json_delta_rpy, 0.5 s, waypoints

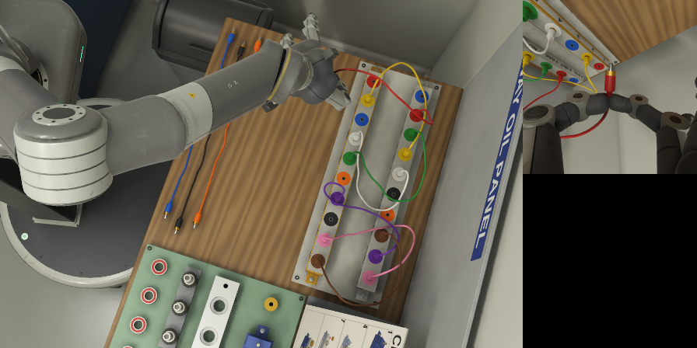R 632 132 185, 39 36 -85, -62 78 5, 0, tips 0 -12 157, 30 111 167, 0 7 161, -30 111 167. Base. Camera 543 -364 1408, -2 23 -97, 99 10 0

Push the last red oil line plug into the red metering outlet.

{"arm": {"position": {"x": 27.9, "y": 23.2, "z": 0.3}, "rotation": {"roll": 4.4, "pitch": -6.2, "yaw": -0.2}, "thumb": {"thumb_x": 0.0, "thumb_y": 4.0, "thumb_z": -2.0}, "index": {"index_x": 0.0, "index_y": -5.5, "index_z": 3.2}, "middle": {"middle_x": 0.0, "middle_y": -9.0, "middle_z": -5.0}, "ring": {"ring_x": 0.0, "ring_y": -4.9, "ring_z": 3.7}}}
